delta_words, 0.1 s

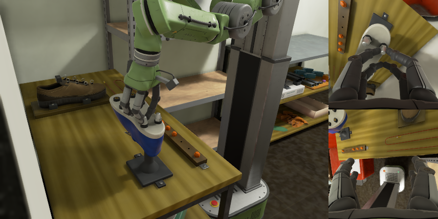R -29 270 1167, -18 87 -45, -44 34 83, 126, tips 18 -74 147, 18 74 147, -18 74 147, -18 -74 147. L -60 337 610, -14 99 9, -54 0 -84, 9, tips 19 12 147, 18 -13 146, -18 -5 144, -18 6 144. Base. Camera 538, 1 47 88, 100 -2 0

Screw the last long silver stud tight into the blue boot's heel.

R right 0 L right 6 down 1 away 5 cw 28 close 9t500488495i500518492m500510495r500490495 B500500500
